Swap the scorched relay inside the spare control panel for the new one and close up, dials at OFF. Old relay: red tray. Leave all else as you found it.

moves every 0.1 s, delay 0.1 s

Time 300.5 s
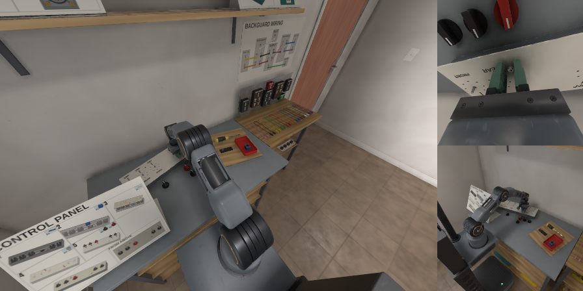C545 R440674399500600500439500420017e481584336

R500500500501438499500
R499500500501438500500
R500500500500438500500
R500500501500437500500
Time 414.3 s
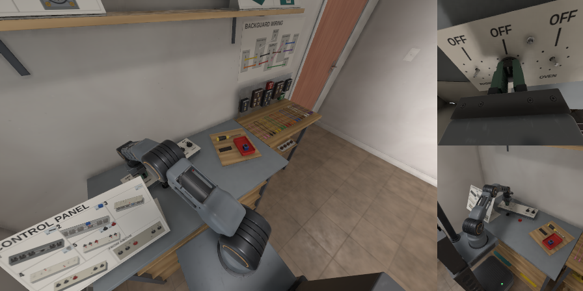C545 R398673362500600500567500574013e461585318

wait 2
R501498500500500500511
R501497500
R501487500
R503476500500501500517
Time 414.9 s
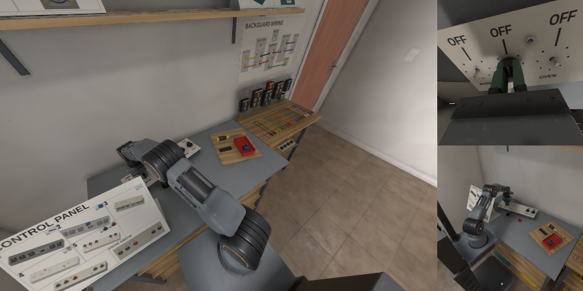C545 R399672361500600500567500574017e461584318

R515476499500506500500
R529491499499512500500
R539501499499516500500
R544504500500518500500
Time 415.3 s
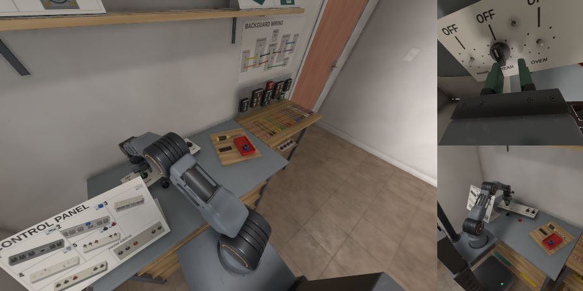C545 R409666361500600500577500564030e467574317

R545506502500519500500
R545508505500519499500
R544508509500519499500
R543508512500518500500
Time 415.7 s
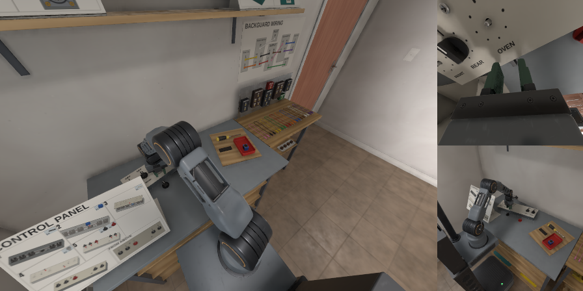C545 R427669363500600500591500541030e476566318

R543508514500518500500
R543509515500519500500
R541508518500519500500
R539508520500519500500
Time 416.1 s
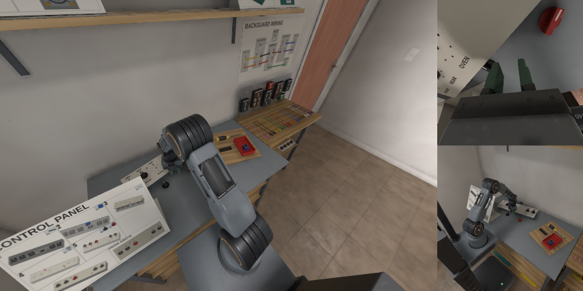C545 R445673369499600500599501515030e483564322

R534509526500519499500
R529510530499518499500
R521513528500514500500
R514516521500510500500
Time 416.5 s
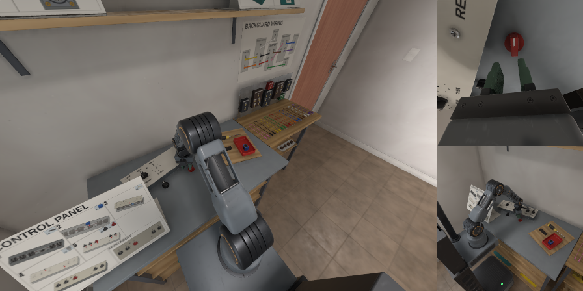C545 R458678381499600500599500488030e488567329

R507512511
R502507504500502500500
R500502500
hold
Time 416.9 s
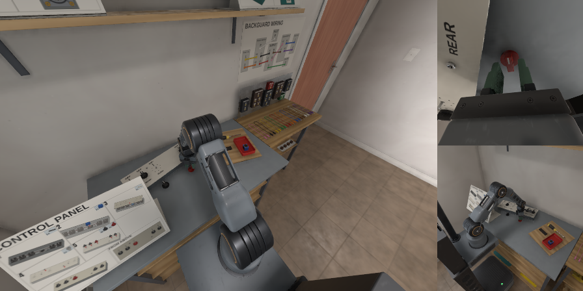C545 R459681383500600500599500485030e488570332

hold
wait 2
R499508500
R499516500500501500500
R499519500
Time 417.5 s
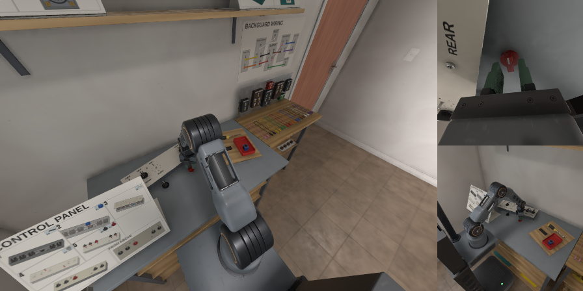C545 R458683383500600500599500485030e488572333

R500516500500500500470
R500509500
hold
hold
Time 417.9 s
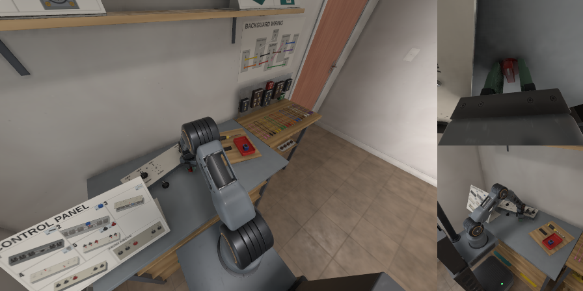C545 R458688383500600500599500484024e487575334

hold
hold
R500498500
R500486500
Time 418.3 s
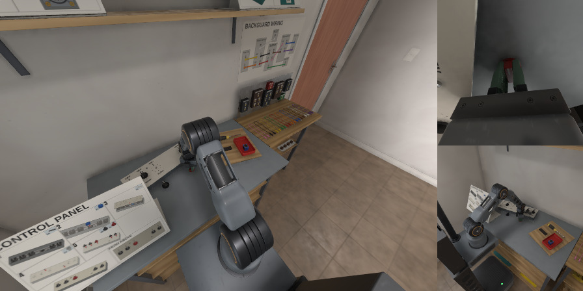C545 R458688383500600500599500484013e487575334

R500472500
R500464500
R499465499500499499500
R490470498500494499500
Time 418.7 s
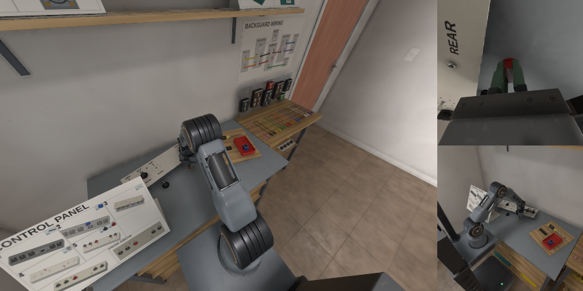C545 R458677383500600500599500484013e489567329

R479477496500487500500
R464486494500479500500
R453493492500472500500
R448497491500469500500
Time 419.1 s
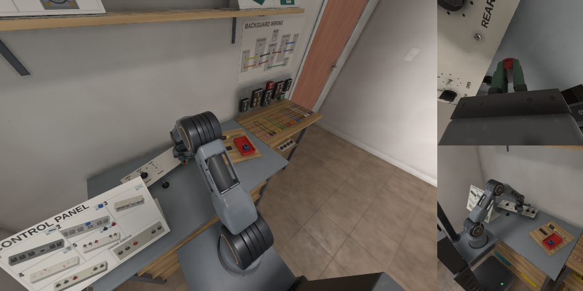C545 R447668382500600500600500507013e484567326

R447497491500468500500
R448496491500468500500
R448496491500468501500
R451498492500470501500
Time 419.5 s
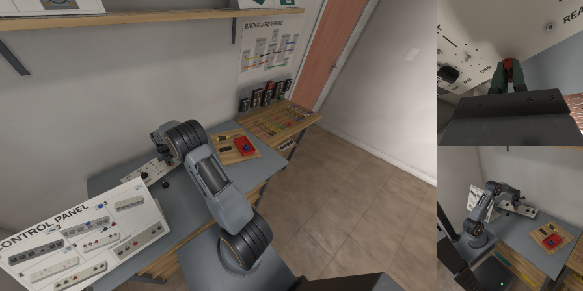C545 R426667378501600500586499551013e474574324

R456500493500474500500
R473502496500484500500
R490502498
R500501500500499501500
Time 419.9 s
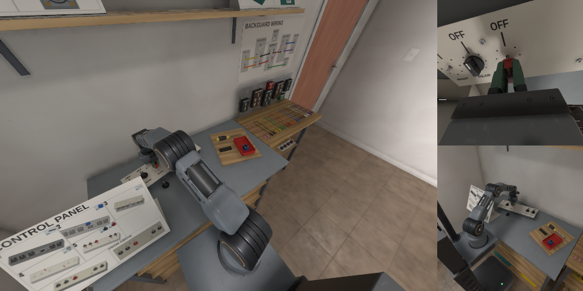C545 R411667375501600500566500575013e468581324

hold
hold
hold
hold
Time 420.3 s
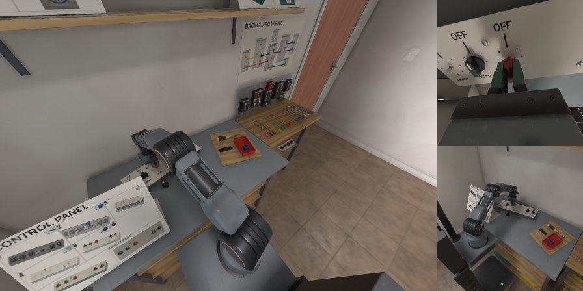C545 R411667376500600500566500575013e468581324

hold
R499503501
R498506502
R498509501
R499509500
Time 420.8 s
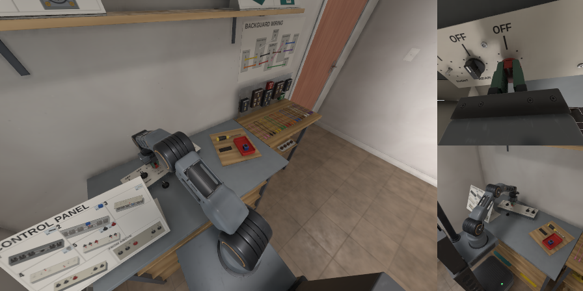C545 R410669376500600500566500575013e467583325

R500506500
hold
hold
hold
R500507500
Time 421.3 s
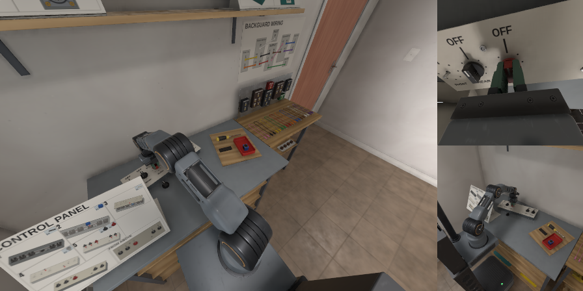C545 R410671376500600500566500575013e467584325

R500513500
R500514500
R500511500
R500512500
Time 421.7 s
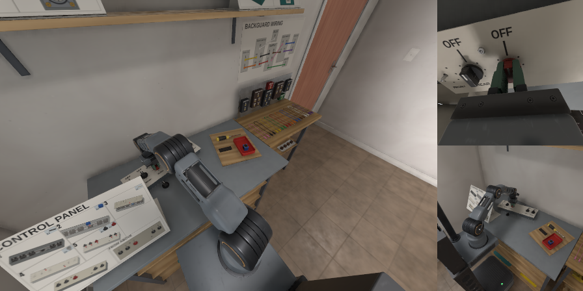C545 R410673376500600500566500575013e466585326

hold
hold
R500507500
R500503500
R500500500
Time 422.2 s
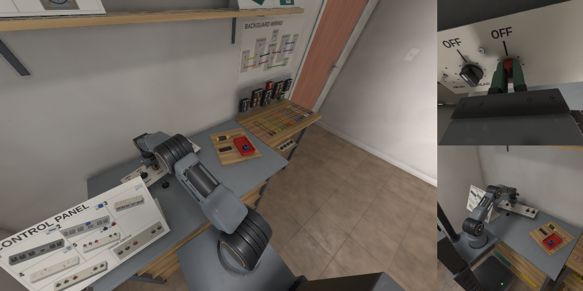C545 R410673376500600500566500575013e466585325

R500499500
R500498500
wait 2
R500499501500500500511
R500497501
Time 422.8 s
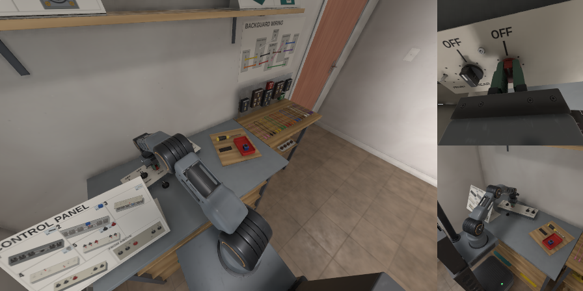C545 R410673376500600500566500575013e466585325

R501487500
R502477498500500501517
R511476487
R521493474
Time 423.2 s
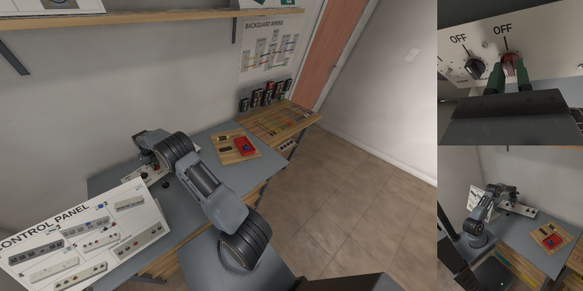C545 R413667372499600500566500575030e469579323

R525503467500500499500
R526503466
R526502467
R524504471
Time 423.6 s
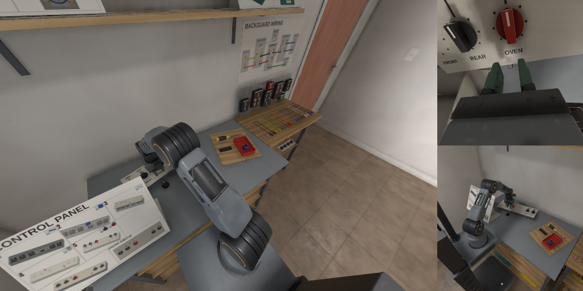C545 R423667360500600500566500575030e474566316

R517513479
R508522489
R502529497
R501529500
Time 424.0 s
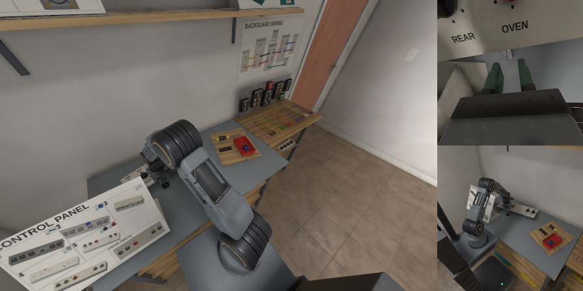C545 R427675354500600500566500575030e474566315

R501519500
R500508500
R500502500
hold
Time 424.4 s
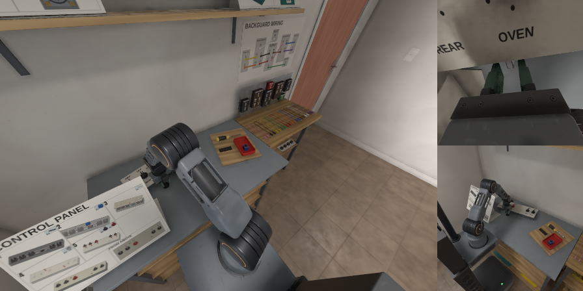C545 R427681354500600500566500575030e472569317

hold
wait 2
R498508501500501500500
R496516502
R496519502
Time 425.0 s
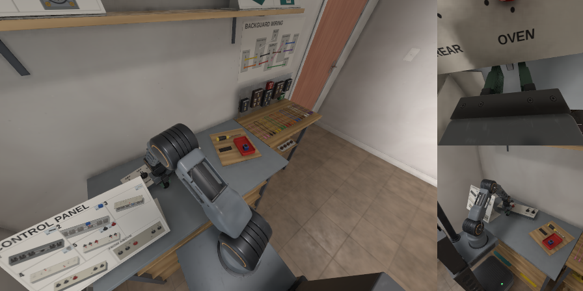C545 R427684355500600500567500574030e471571318

R498516501
R500509500
hold
hold
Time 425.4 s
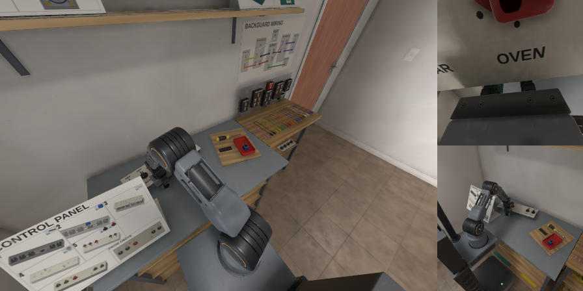C545 R426688355500600500567500574030e469574319

R500500500500500500470
hold
hold
hold
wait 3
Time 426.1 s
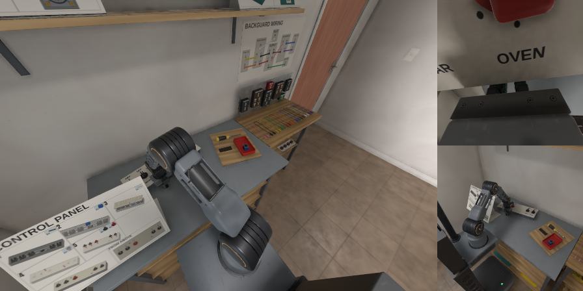C545 R426688355500600500567500574013e469574319

hold
R500498500
R501486500
R501472500
R500463500
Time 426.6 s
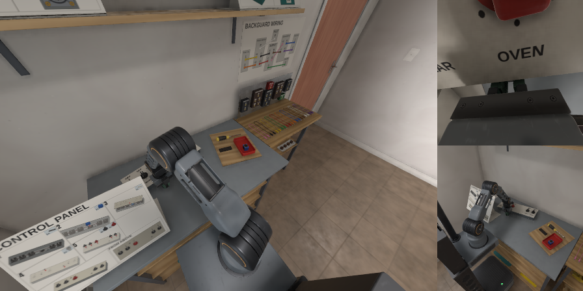C545 R427684355500600500567500574013e471570317

R498463500
R488466499
R476470497
R461478495
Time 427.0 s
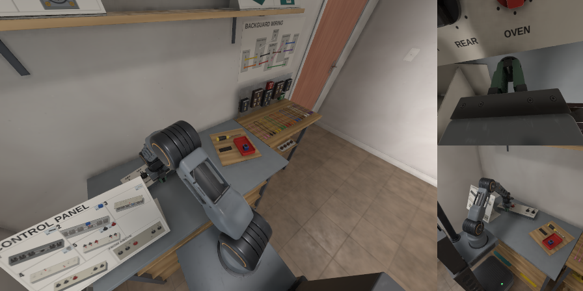C545 R423670355500600500567500574013e473565313

R450486493
R445495493
R444500493
R446504493
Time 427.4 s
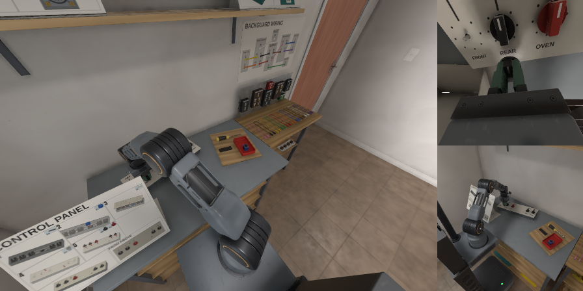C545 R403664352501600500567499574013e463575312

R452507494
R471507496
R489505499
R499502501
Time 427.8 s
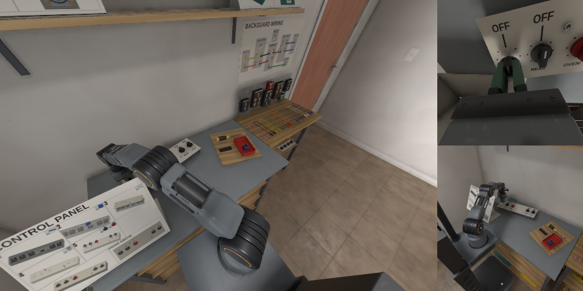C545 R387667350501600500567499574013e456586312

hold
hold
hold
hold
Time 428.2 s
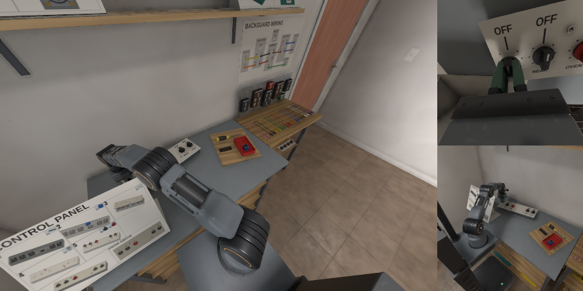C545 R387667350500600500567500574013e456587312

hold
R502502498
R504505497
R503508498
R501509499
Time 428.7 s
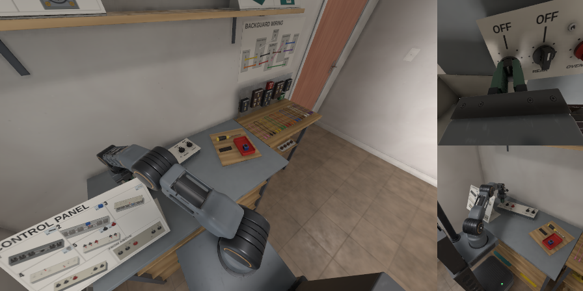C545 R388669350500600500567500574013e456586312

R500506500
hold
hold
hold
hold
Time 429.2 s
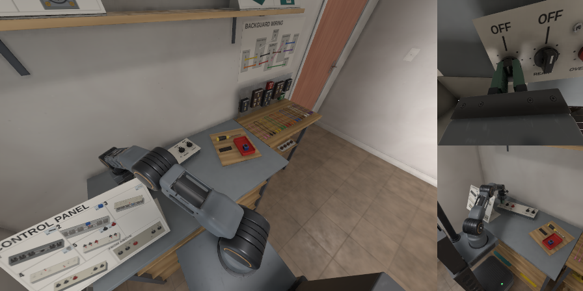C545 R388671349500600500567500574013e456587312

R500507500
R500514500
R500515500
R500511500
R501511501
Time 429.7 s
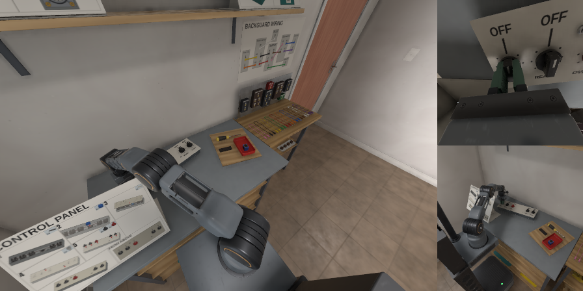C545 R387673350500600500567500574013e455589313

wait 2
R501507500
R501503500
R501500500
R501498500
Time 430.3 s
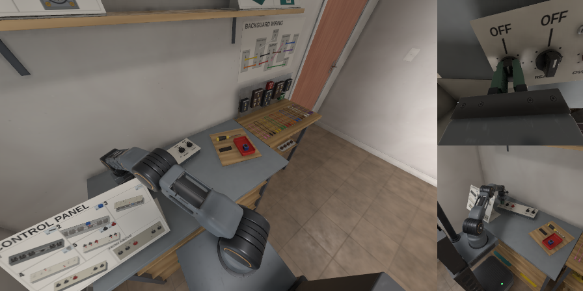C545 R388673349500600500567500574013e456588312

hold
hold
R501499501500499500511
R501497501
R501487501
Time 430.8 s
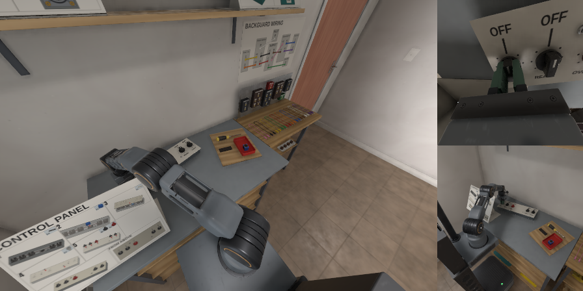C545 R388673349500600500567500575013e456588312

R501473500499499500517
R500457499498496501500
R501457497497492500500
R500462494495488499500
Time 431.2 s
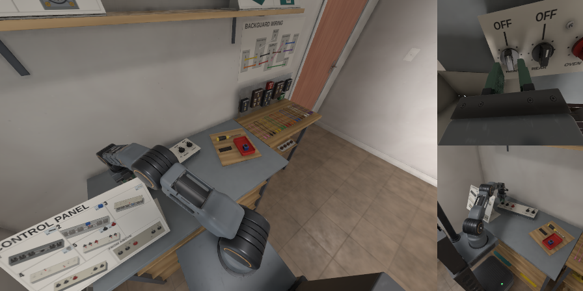C545 R388662349500600498564501577030e458582311

R500468490494485498500
R500473487494483498500
R499475486493483498500
R500475485493483499500
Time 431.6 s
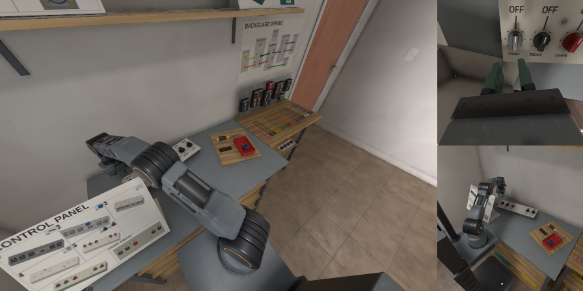C545 R388648345503600491546507589030e459579310

R500475486493483499500
R500475485493483499500
R500476485492483500500
R500475485492483500500
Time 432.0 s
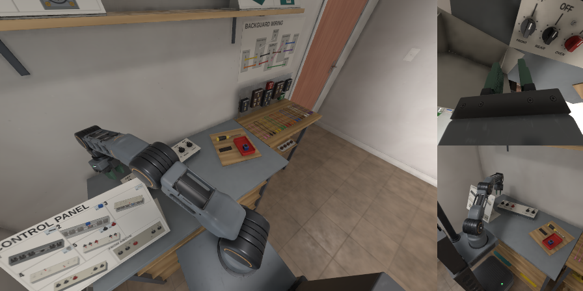C545 R388638339508598482523516596030e458579309

R501475486492483500500
R500475486492483501500
R500476486491483502500
R500477484491483502500
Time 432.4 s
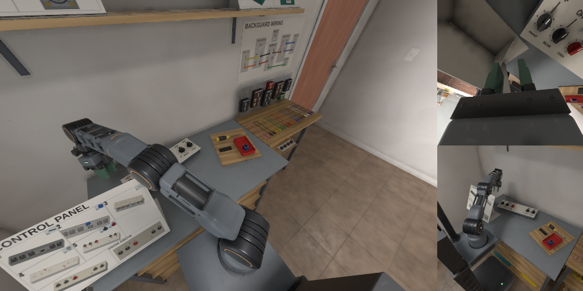C545 R387626332512595471496529596030e457581308

R500480482492483501500
R500485477492484501500
R500490472492484501500
R500495466492483501500
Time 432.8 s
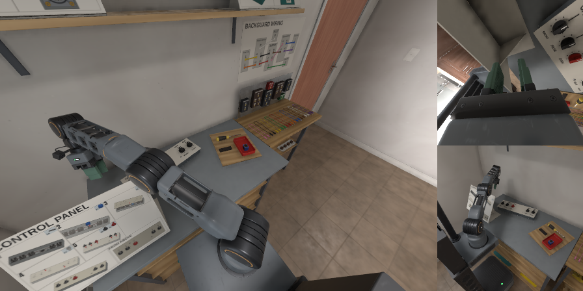C545 R387620325518592465476539589030e455583306

R500500462492483501500
R500504459492483500500
R500504461493484500500
R500503475495490500500
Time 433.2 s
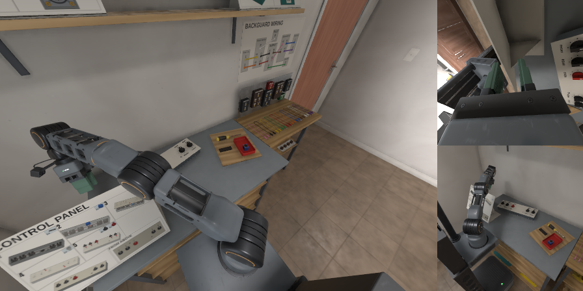C545 R387620307527588460453548574030e454580299

R500501491
hold
R500500501
hold
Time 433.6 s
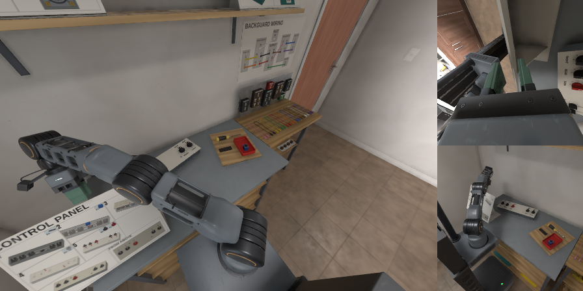C545 R387620304528587459451550571030e454580298

hold
hold
hold
R495507493500500500494
R491513487
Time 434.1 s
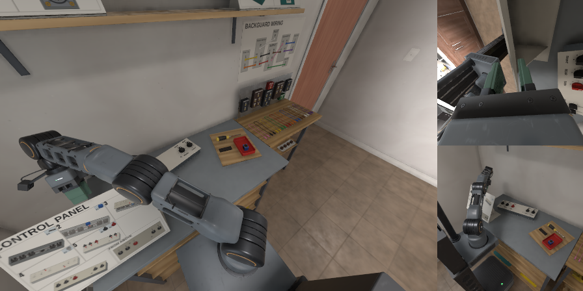C545 R387621304528587459451550571030e453580298

R490517484
R493516486
R497515488
R499513490
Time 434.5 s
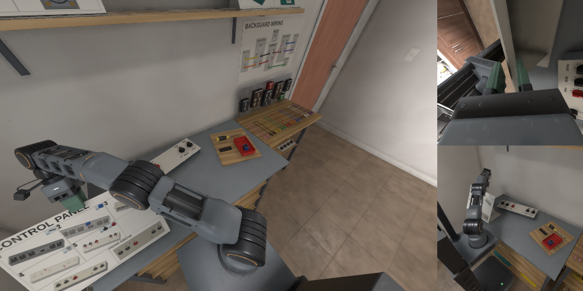C545 R384627298529587459451550571024e451583296

R500508494
R500503498
hold
R500500500500500500476
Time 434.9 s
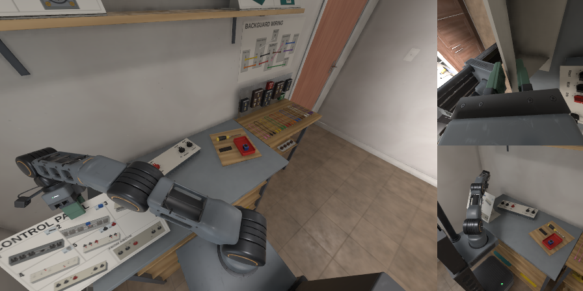C545 R384630296528587459451550571024e451582295

hold
hold
hold
hold
hold
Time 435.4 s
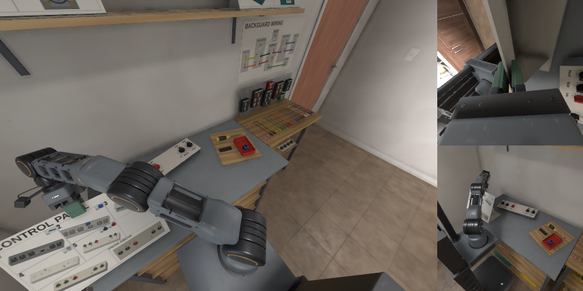C545 R384630296528587459451550571003e451582295

hold
R500498500
R500497500
hold
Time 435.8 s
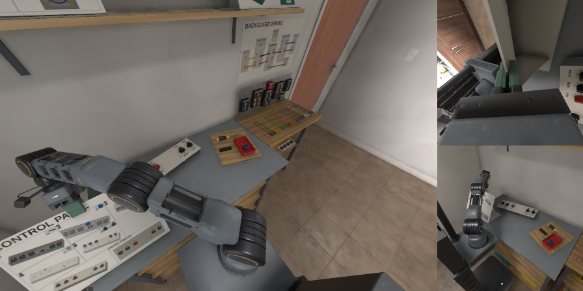C545 R384630296528587459451550571003e452582295

hold
hold
R505494504
R512489508
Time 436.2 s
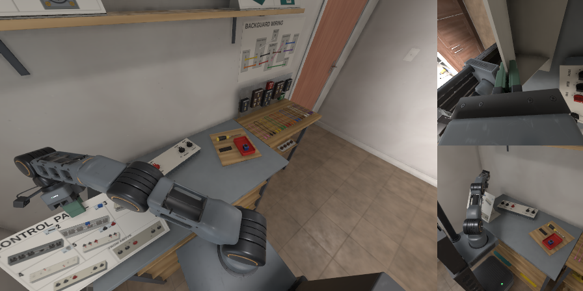C545 R385629297528587459451550571003e452581295

R524490517
R534495523
R540498527500500500500
R540498528
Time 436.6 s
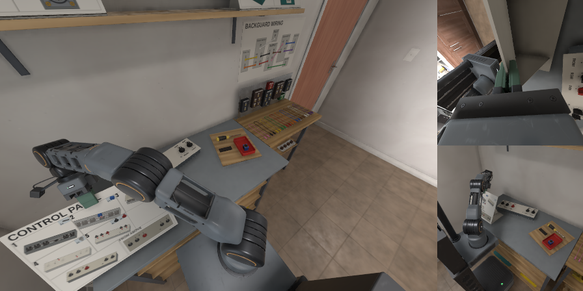C545 R399627306527587459450549572003e462568297

R540498528
R540499528
R540499528
R540499529
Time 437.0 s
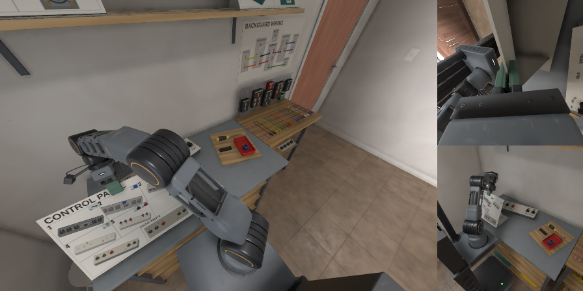C545 R415627318527587459450549571003e472559300

R540499528
R540499528500500499500
R540499528
R540499528
